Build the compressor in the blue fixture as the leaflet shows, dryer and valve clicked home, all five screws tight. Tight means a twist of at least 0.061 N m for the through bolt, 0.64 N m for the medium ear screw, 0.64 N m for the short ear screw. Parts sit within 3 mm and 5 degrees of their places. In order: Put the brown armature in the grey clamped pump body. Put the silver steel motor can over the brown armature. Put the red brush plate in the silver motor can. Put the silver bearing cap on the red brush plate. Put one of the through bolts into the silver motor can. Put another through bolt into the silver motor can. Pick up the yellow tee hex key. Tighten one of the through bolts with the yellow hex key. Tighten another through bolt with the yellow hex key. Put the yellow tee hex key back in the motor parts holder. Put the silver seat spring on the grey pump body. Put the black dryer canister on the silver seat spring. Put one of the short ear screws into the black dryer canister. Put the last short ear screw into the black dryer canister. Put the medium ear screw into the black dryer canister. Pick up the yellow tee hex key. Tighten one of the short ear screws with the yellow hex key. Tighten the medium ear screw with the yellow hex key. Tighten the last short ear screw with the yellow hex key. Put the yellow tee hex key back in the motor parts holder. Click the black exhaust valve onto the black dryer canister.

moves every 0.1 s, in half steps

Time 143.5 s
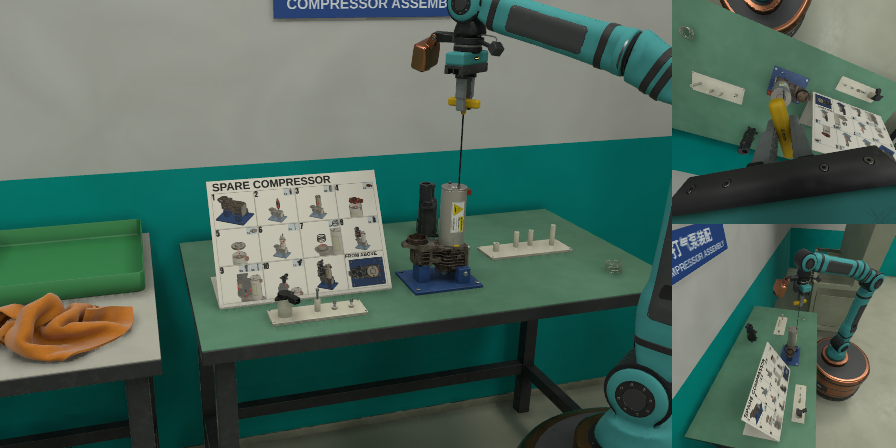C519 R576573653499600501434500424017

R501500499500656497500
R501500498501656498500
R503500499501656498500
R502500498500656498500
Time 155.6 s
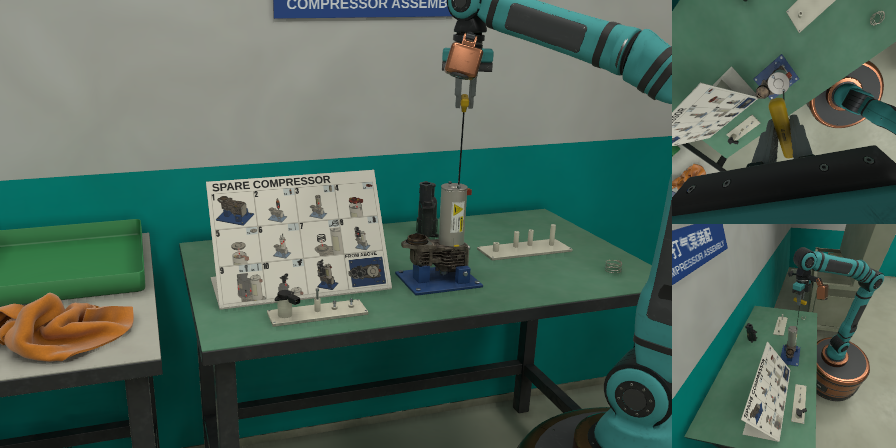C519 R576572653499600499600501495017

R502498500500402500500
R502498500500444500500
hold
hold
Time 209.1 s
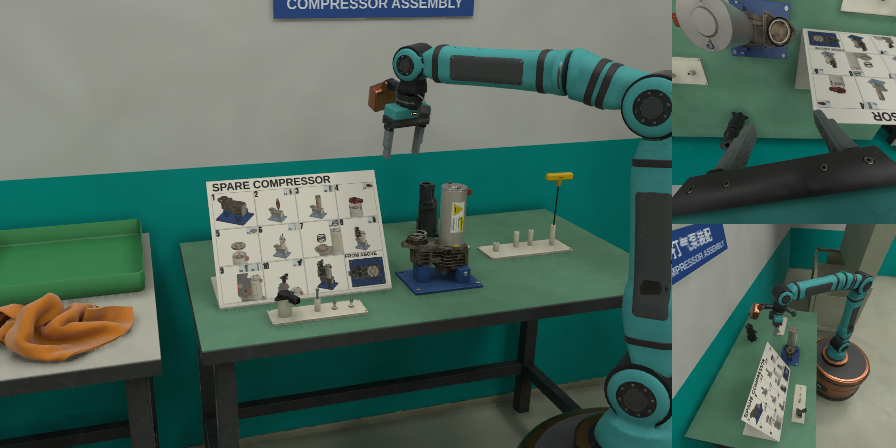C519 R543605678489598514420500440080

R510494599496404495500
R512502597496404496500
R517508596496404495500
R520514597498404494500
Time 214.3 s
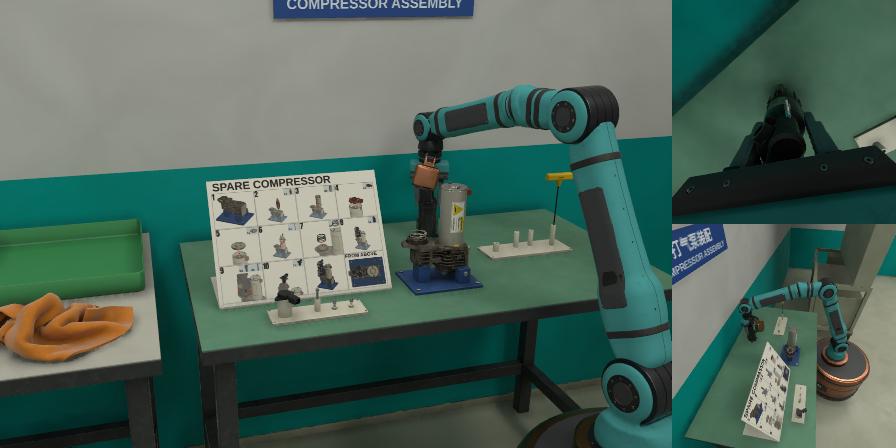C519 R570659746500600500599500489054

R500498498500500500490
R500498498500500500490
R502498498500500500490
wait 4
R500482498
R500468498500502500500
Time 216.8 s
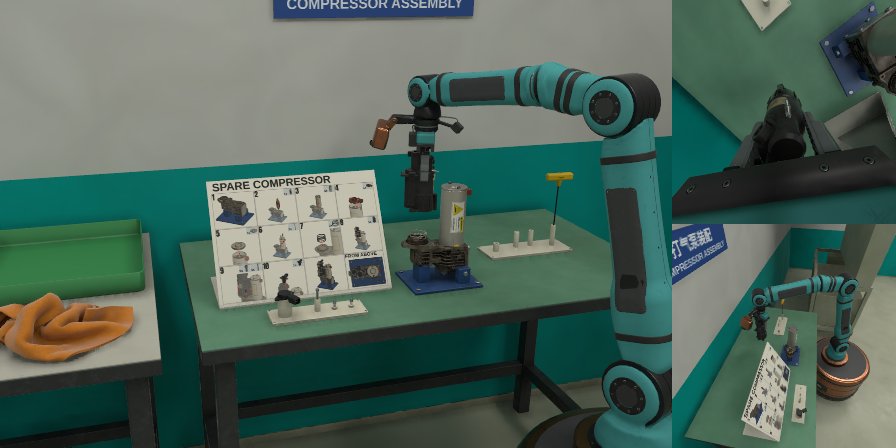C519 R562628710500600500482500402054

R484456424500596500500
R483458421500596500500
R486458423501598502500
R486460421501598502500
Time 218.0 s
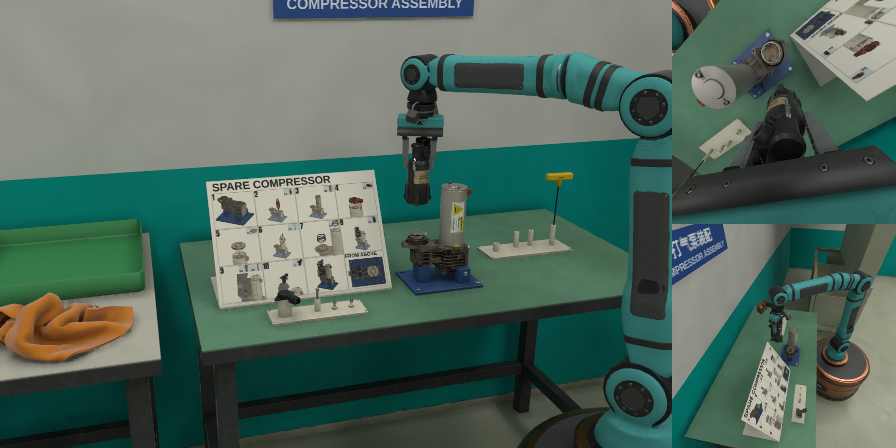C519 R554613677500600501401500512054

R485472423498598500500
R485474423498598501500
R485476423498598501500
R485480423500598500500
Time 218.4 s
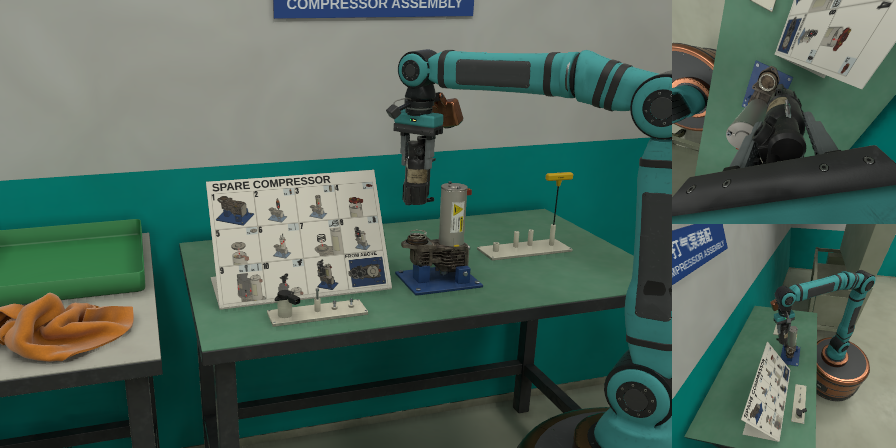C519 R551609663500600500424500565054

R487488427500594500500
R489496434500584500500
R495508451500564500500
R501522469498542499500
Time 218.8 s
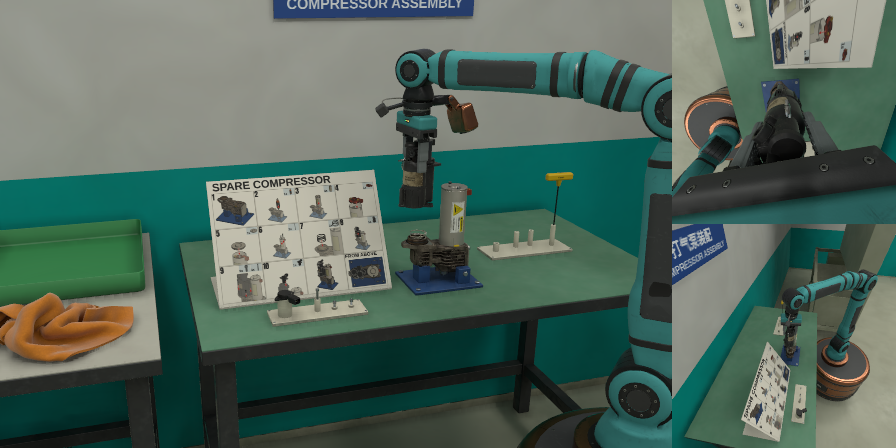C519 R549609653500600501462499592054

R512532486498522499500
R520536498
R520528502
hold
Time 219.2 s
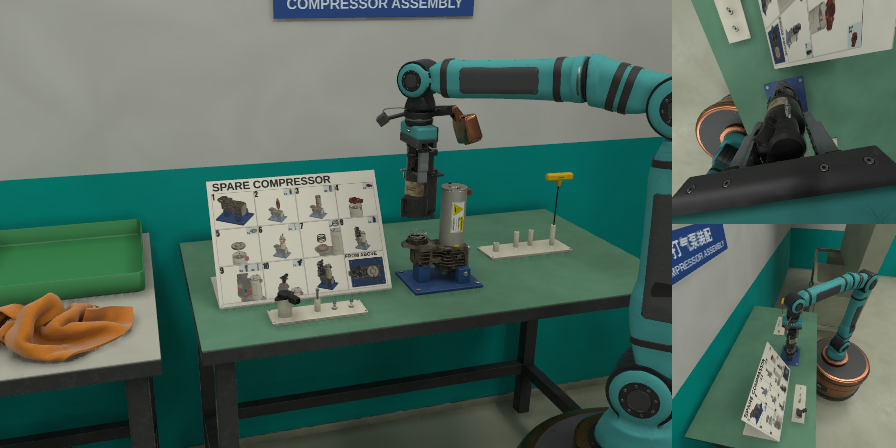C519 R551614652500600500471500596054

hold
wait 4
R504496499500502500500
hold
hold
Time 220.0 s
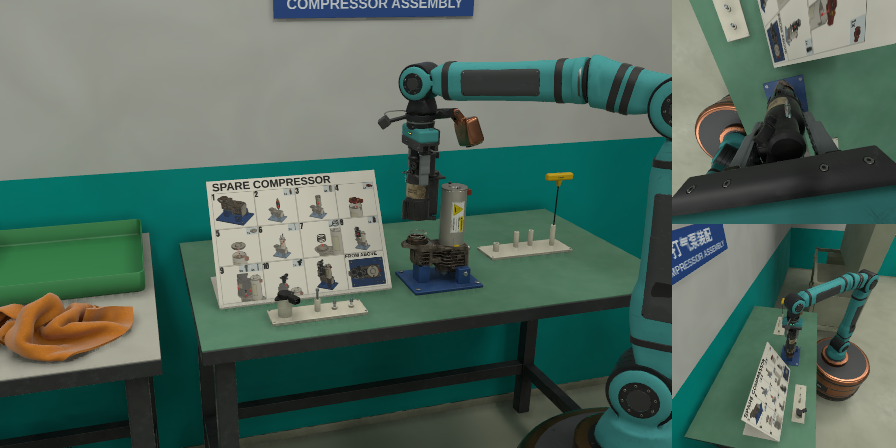C519 R552615652501600500472500596054

hold
hold
R502510499
R502526499
R504540499
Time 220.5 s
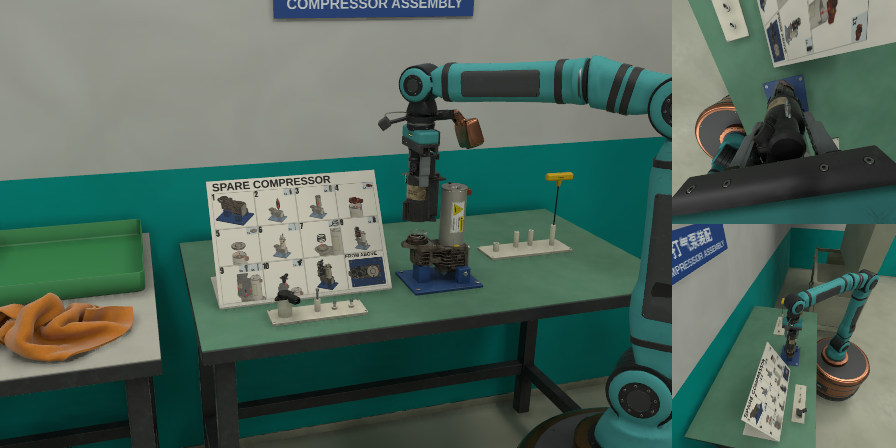C519 R552616652501600500472500596054

R506544500
R508540500
R508534500
R506530500
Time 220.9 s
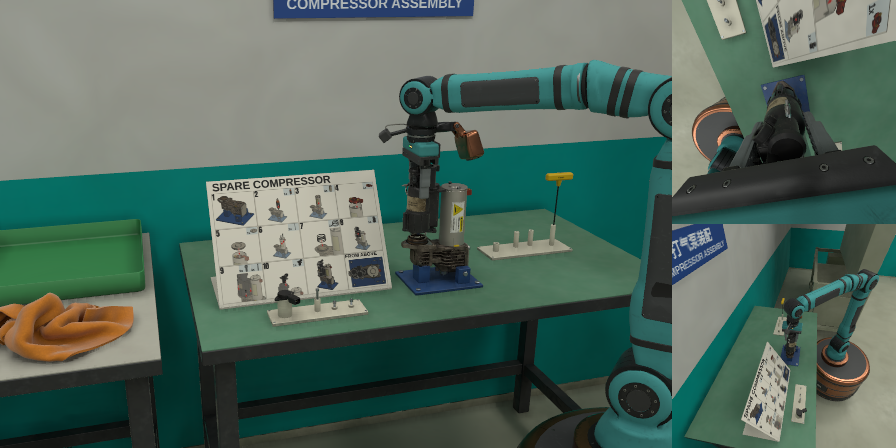C519 R552624652500600500472500596054

R506526500
R504522499
R504518499
R502512499
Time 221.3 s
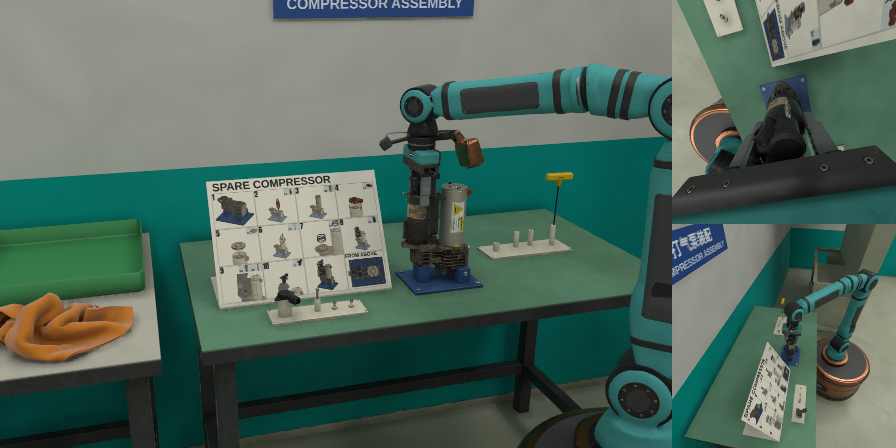C519 R552629652500600500472500596054

hold
hold
hold
hold
R502502499
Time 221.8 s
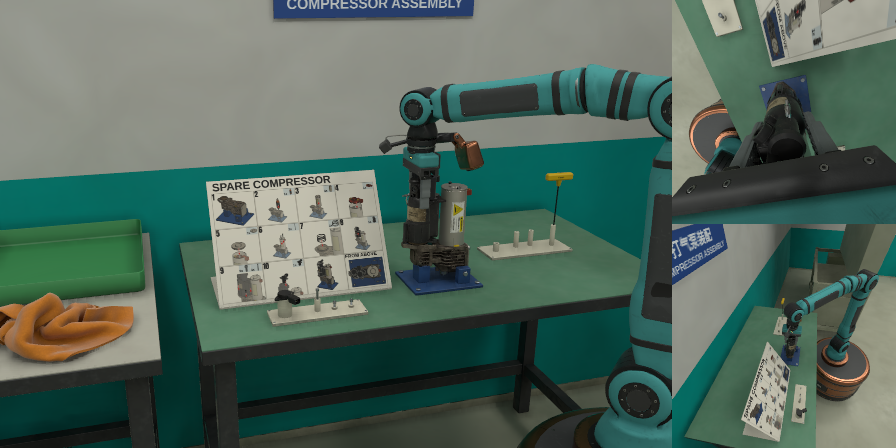C519 R552630652501600500472500596054

R502510499
R504516499
R504518499
R504516499
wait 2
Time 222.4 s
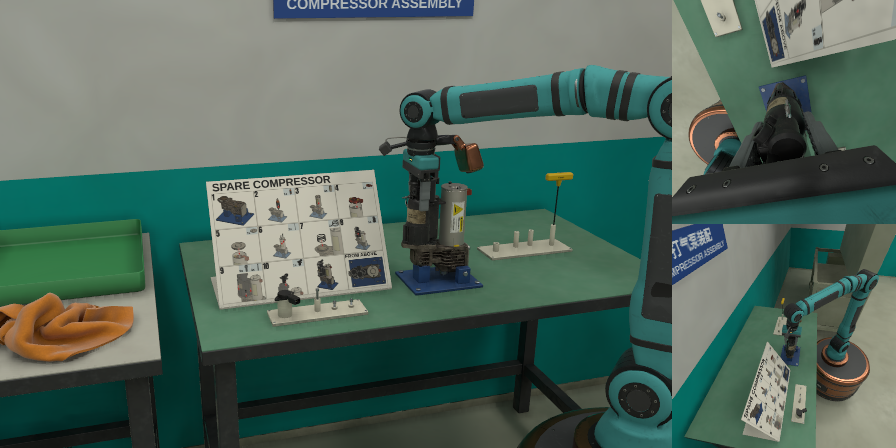C519 R552631652500600500472500596054

hold
R505508497
R505502497
R505496497
R505490497
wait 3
R505492497
R505496497500500500517
hold
hold
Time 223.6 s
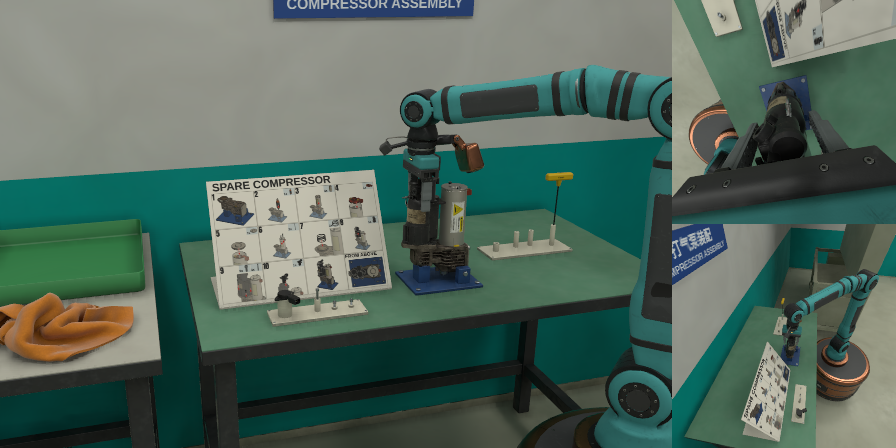C519 R553631652500600500472500596071

hold
hold
hold
hold
R502480501
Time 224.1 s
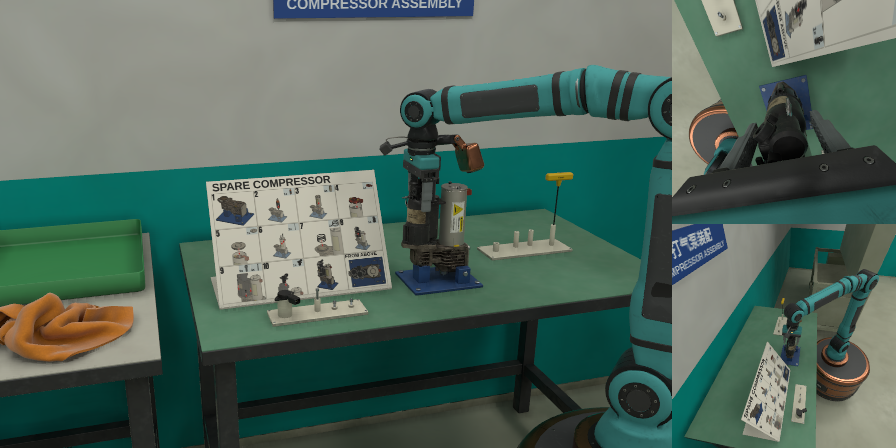C519 R553631652500600500472500596071

R502460501
R502430501
R502406499
R502394499
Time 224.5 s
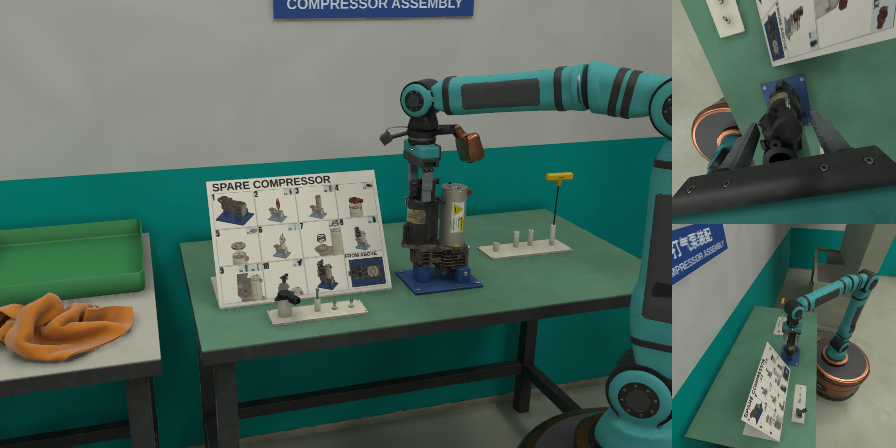C519 R553625652500600500472500596071

R499392496499500502500
R490408485498502506500
R474430467498506514500
R452466442495512526500
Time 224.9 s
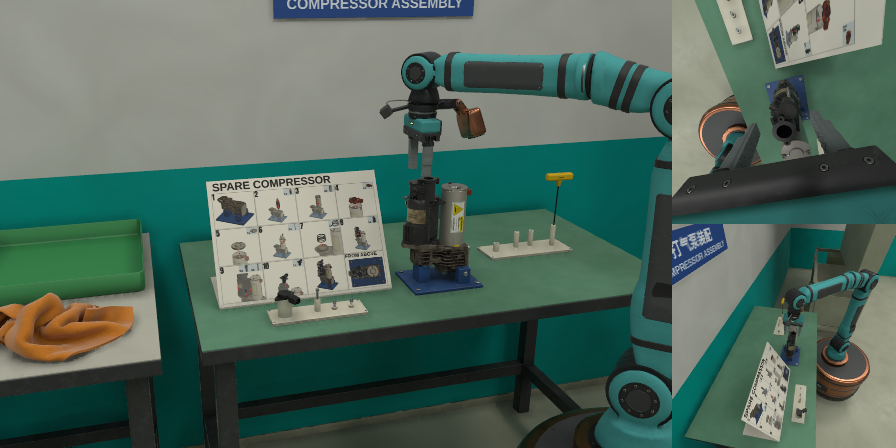C519 R552610651499600500472500596071

R432500418492516535460
R421532405490518543460
R417556401490518545462
R419574405490518545500
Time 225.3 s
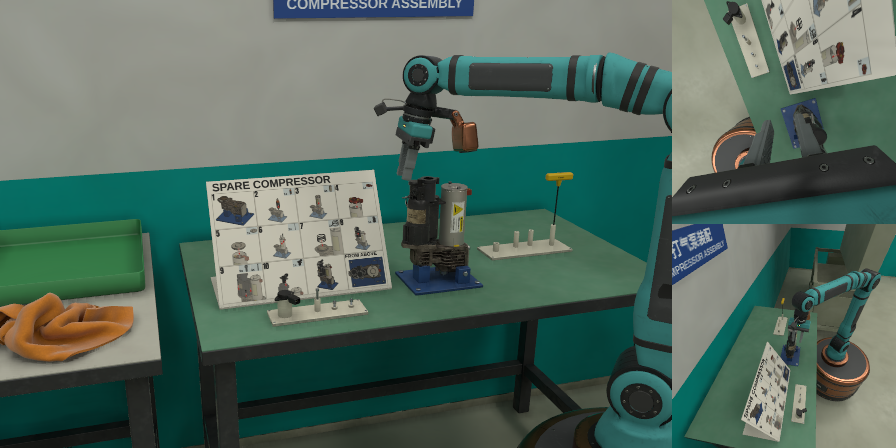C519 R540611638479598497481499598025

R423588411491518543500
R431600420495516540500
R439608427496514536500
R446618435497512532500
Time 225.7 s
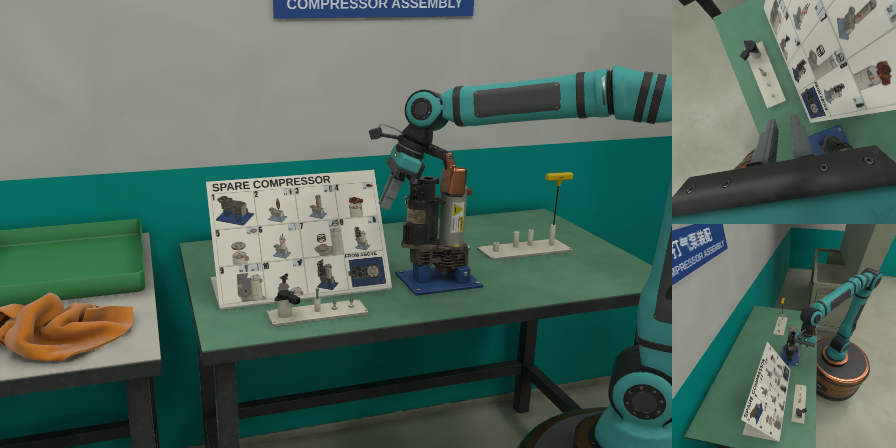C519 R528625625458591496490500600018

R454626444496512528500
R463632452497510524500
R469636460499508518500
R479638470499506514500
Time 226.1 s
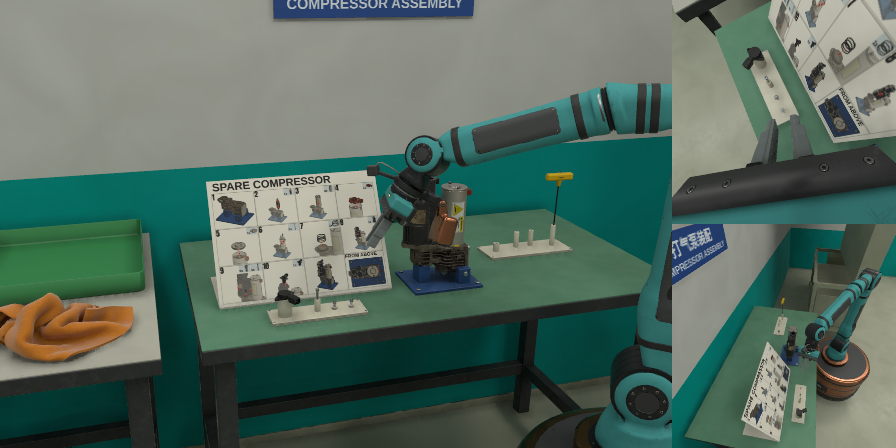C519 R521645617447585498496500600018

R485634479500504510500
R492616488
R497590493
R501556496
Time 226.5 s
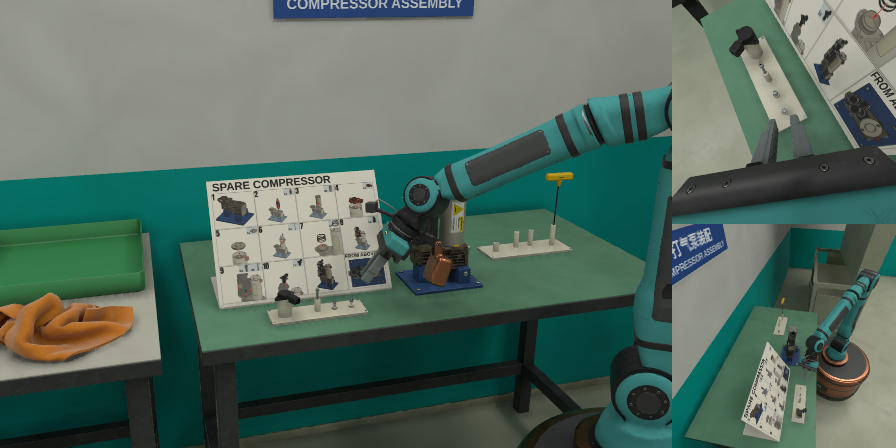C519 R519664615443582499497500600018

hold
hold
hold
hold
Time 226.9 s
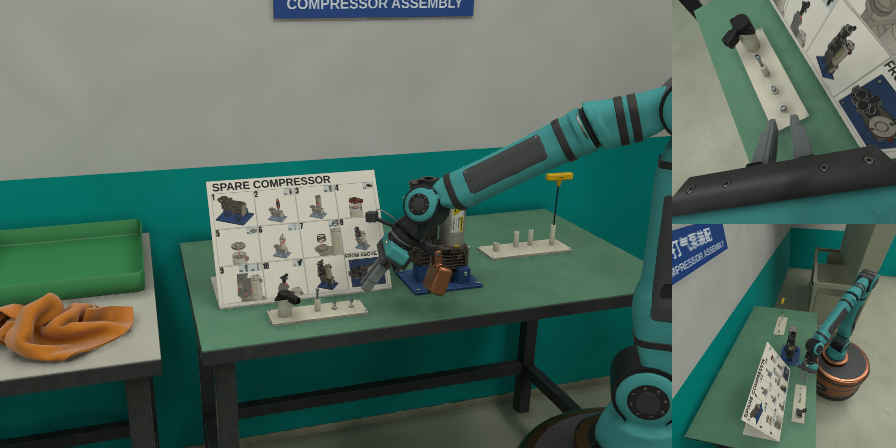C519 R519667614443582499497500600018

hold
R492512499
R482526499
R472538497
R470540497
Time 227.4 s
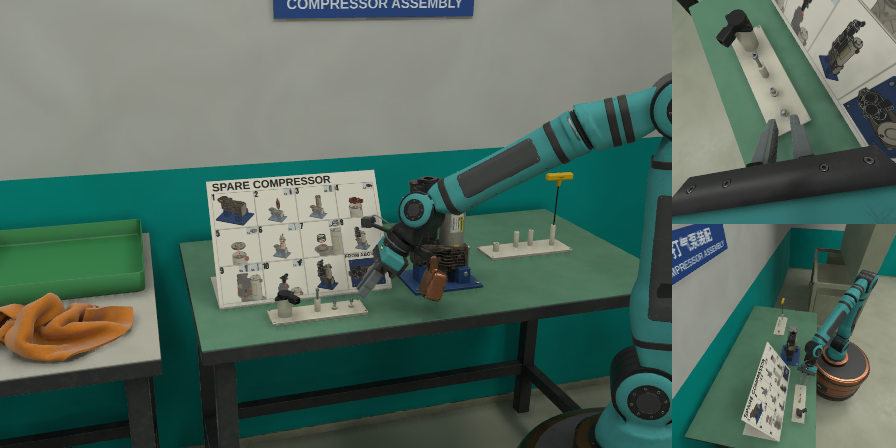C519 R517671614443582499497500600018

R476534498
R480528499
R488518500
hold
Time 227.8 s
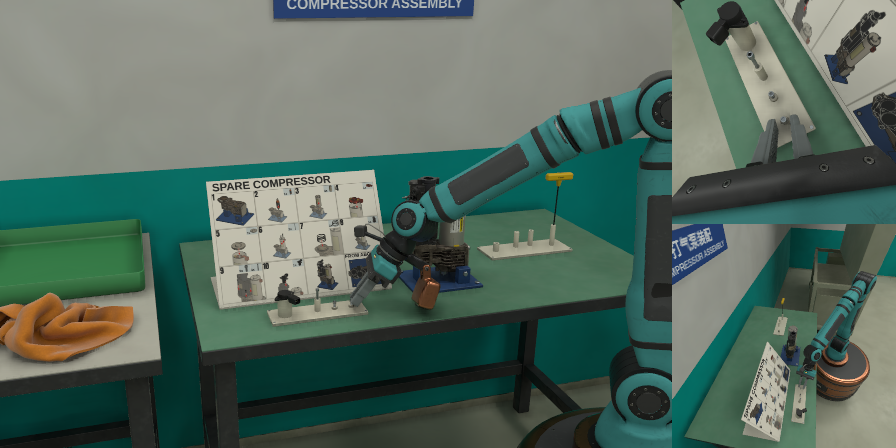C519 R513676614443582499497500600018

hold
hold
hold
R502498498500500502482
hold
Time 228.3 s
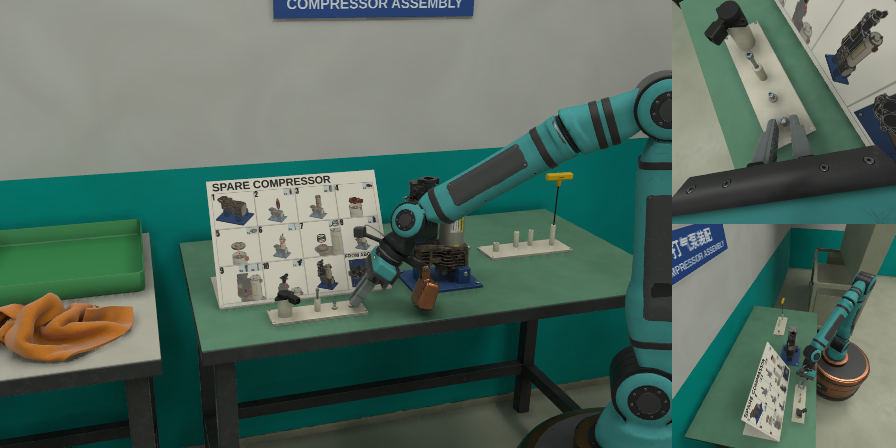C519 R512677614443582499497500600008

hold
R502498500500500500500
hold
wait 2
R502482498
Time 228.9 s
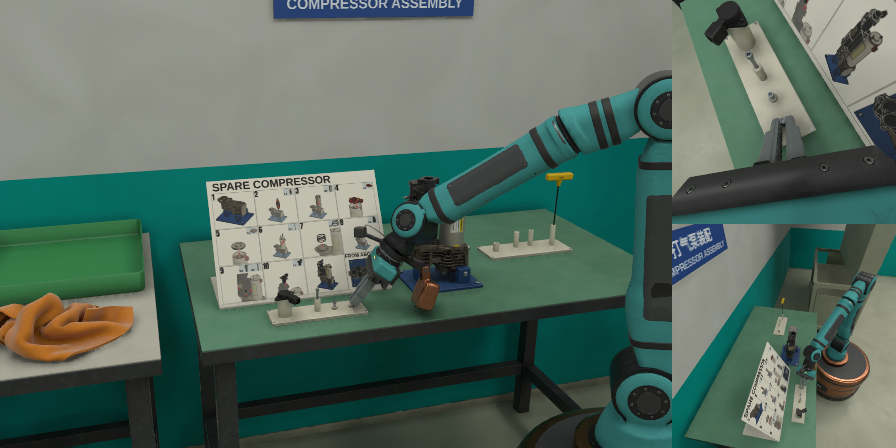C519 R512677614443582499497500600007

R504462499
R509430495
R515402494
R521376495
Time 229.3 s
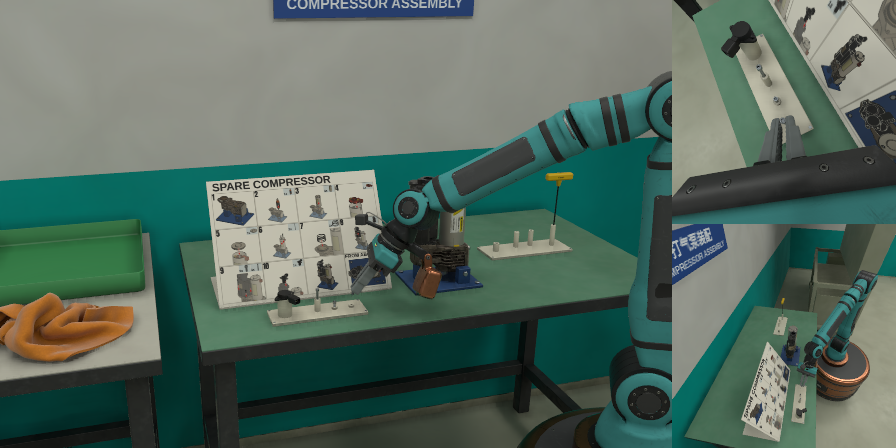C519 R513669614443582499497500600007

R527360496
R532352503
R537350510
R539350519
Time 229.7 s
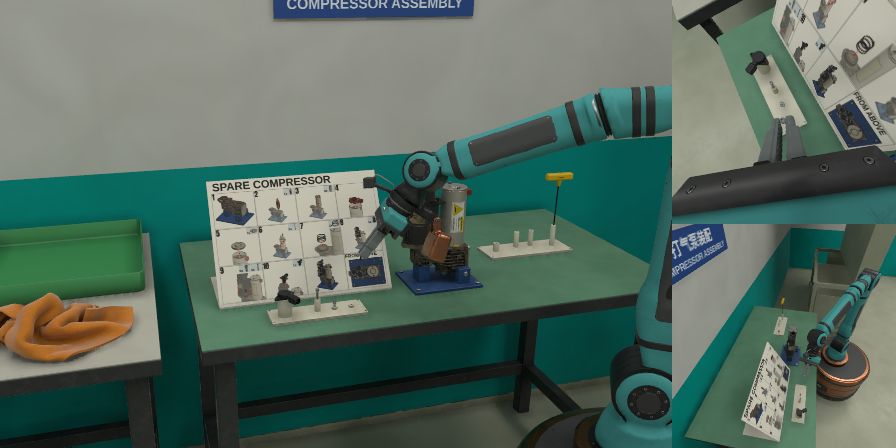C519 R518645614443582499498500600007

R544354528
R548358538
R552362551
R555370562
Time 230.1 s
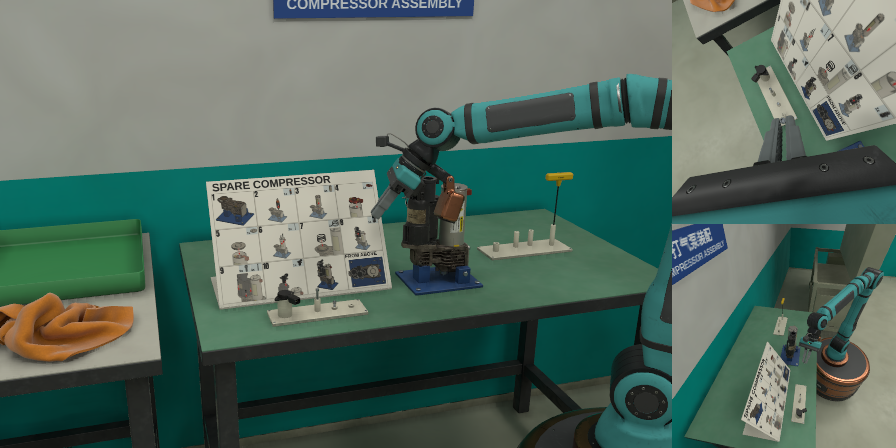C519 R525623621443582498497500600007

R559378575
R563392586
R565402598
R567418607500492500500
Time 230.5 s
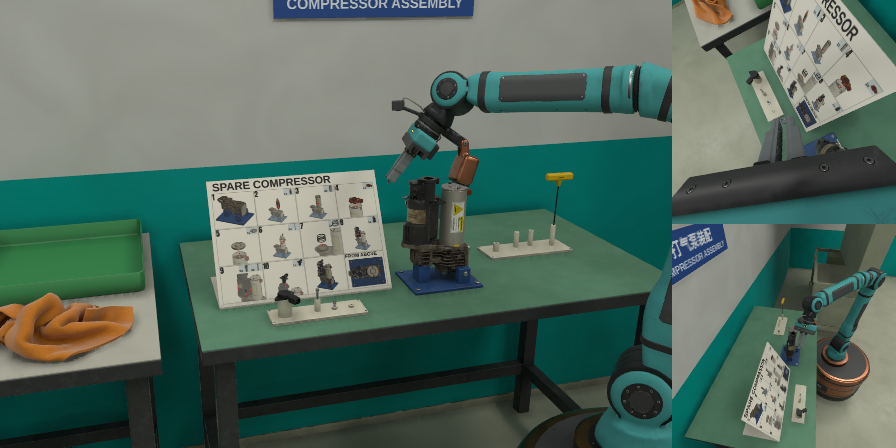C519 R533609632443582498497500600007

R568432615502484500500
R569452618500468500500
R568468620502454500500
R566490617500438500500
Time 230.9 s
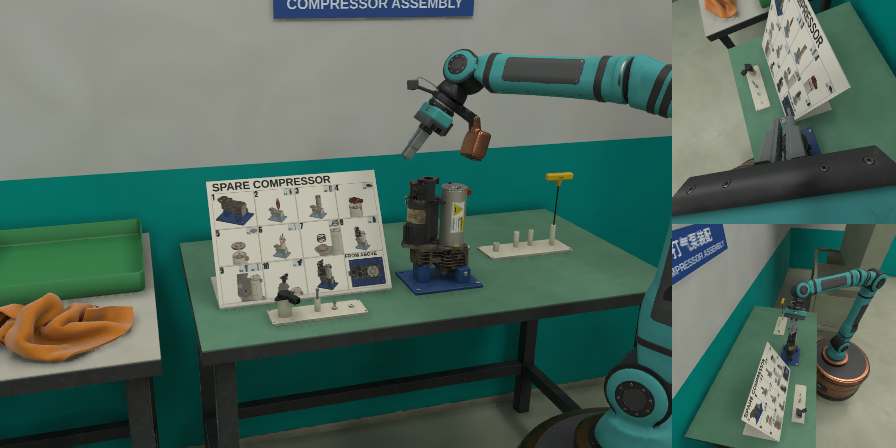C519 R545599651444582489480500598007

R564506612500426500500
R560522604500416500500
R555536594500412500500
R551550582500408500500
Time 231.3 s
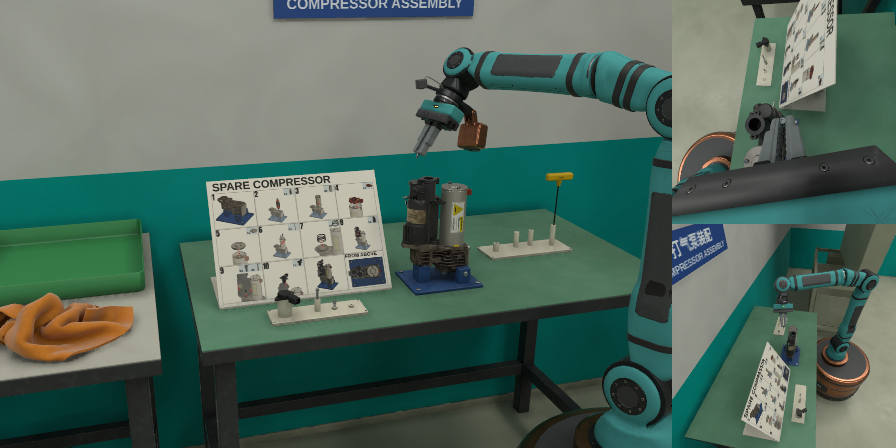C519 R553603667454582467441500581007

R548564573499406502500
R541578560499404501500
R535592546497406500500
R527610529499410498500
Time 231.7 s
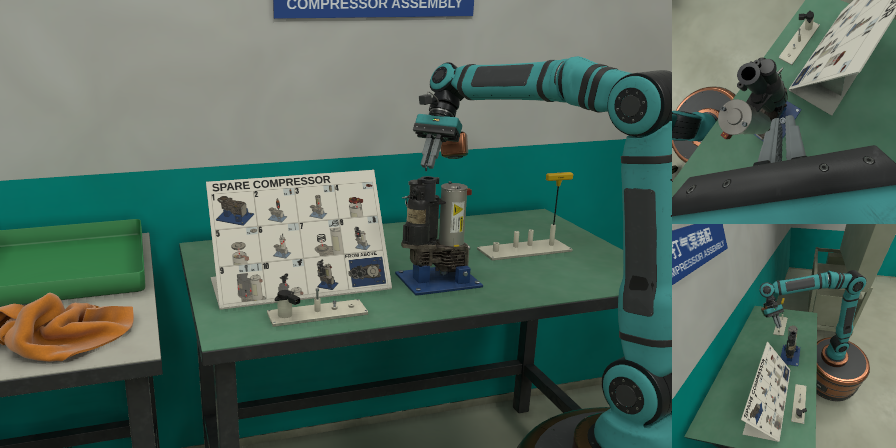C519 R560614677475582448410499543007

R516622509499418498500
R504630483500430500500
R493630463500446500500
R488616448500464500500
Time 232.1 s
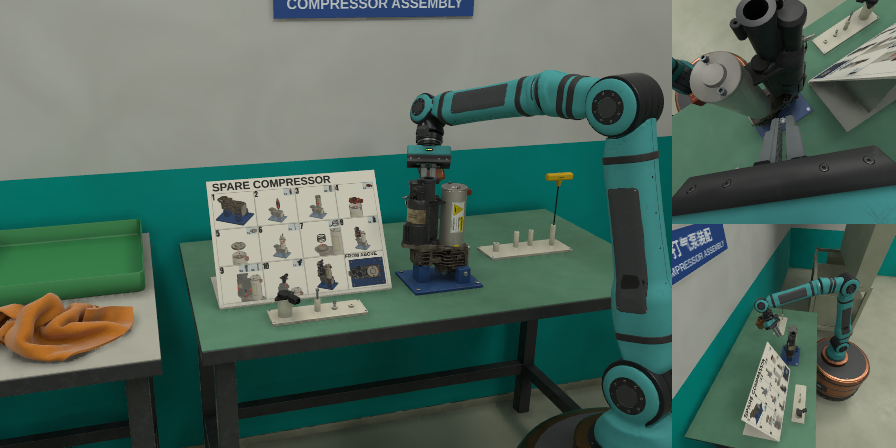C519 R560634675495582442400500507007

R486596445
R488570447
R493550451502496500500
R498530466
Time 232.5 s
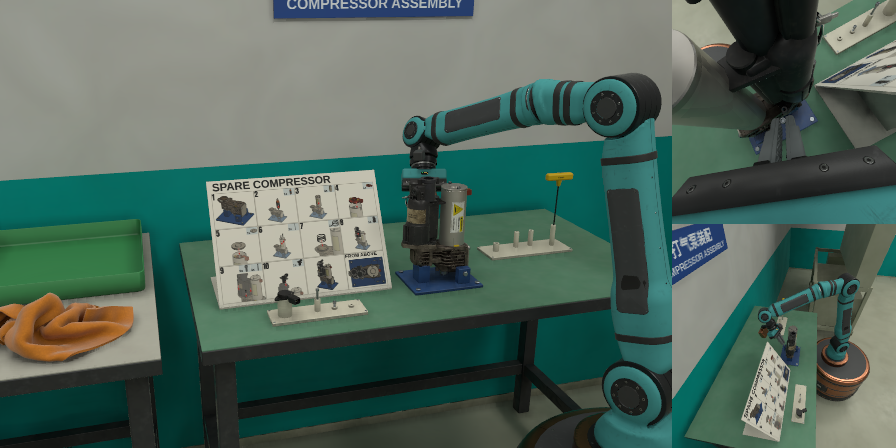C519 R558646667499582442400500501007

R500514480
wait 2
R502498498
hold
R502498496
R500498488
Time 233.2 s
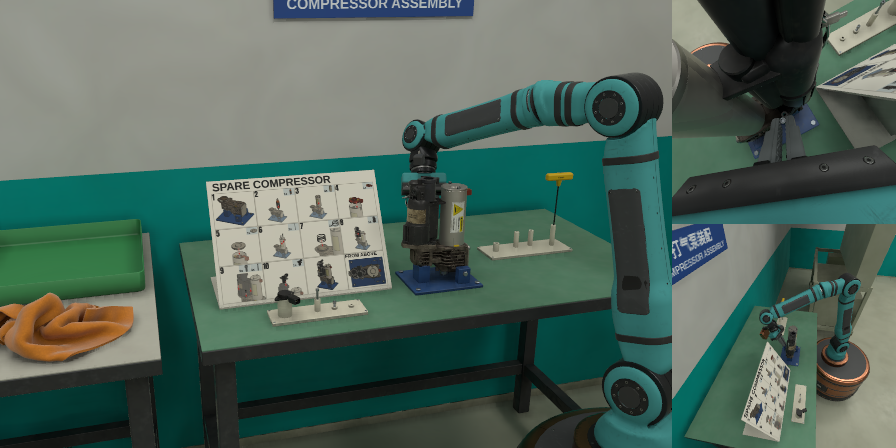C519 R558647665499582443400500501007

R499500478
R499500478
hold
hold
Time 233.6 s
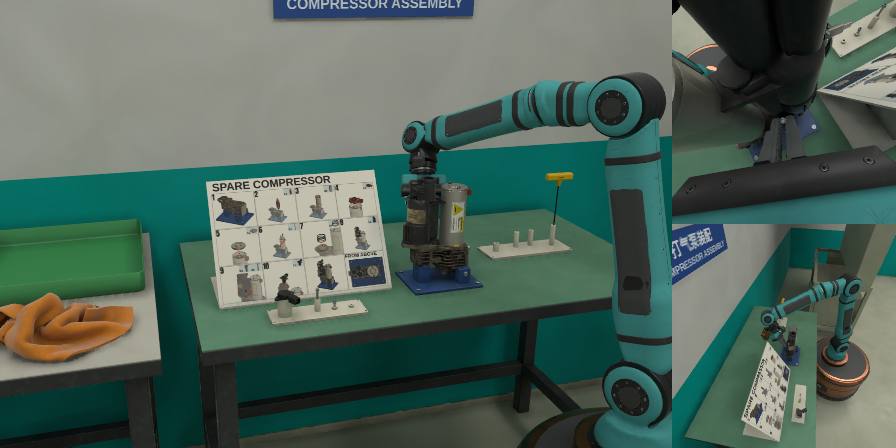C519 R558648662499582443400500501007

hold
hold
R502504498
R502508498
R502510498
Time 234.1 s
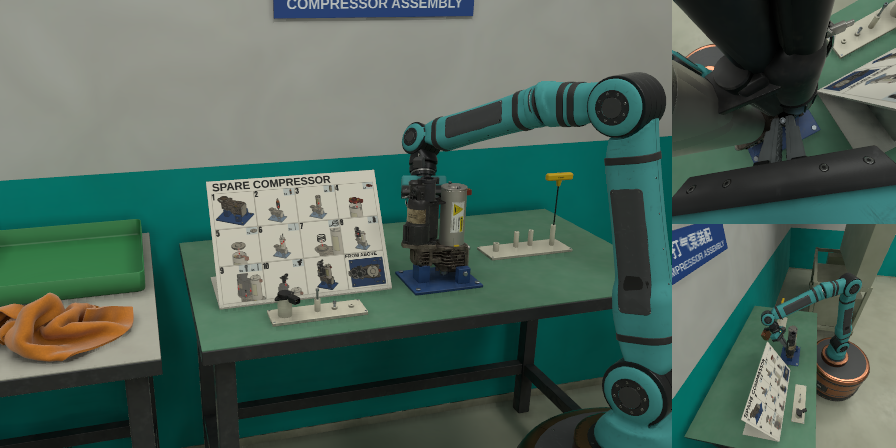C519 R558648662499582443400500501007

hold
hold
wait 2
R502500500
R502504500
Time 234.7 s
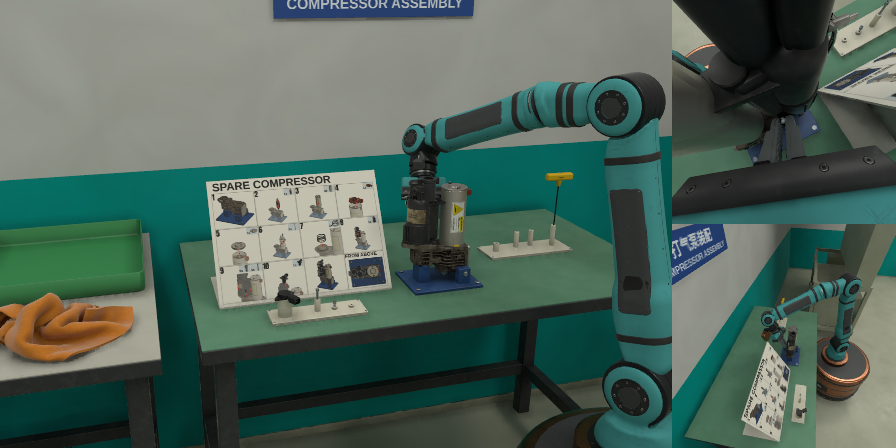C519 R558649662499582443400500501007

R502506498
R502508498
hold
hold
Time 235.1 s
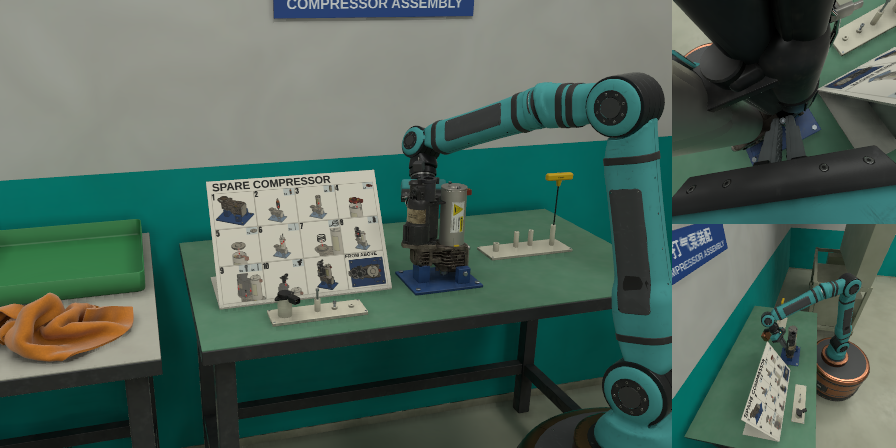C519 R558651662499582443400500501007

hold
hold
R502498498500500500514
R502498498500500500506
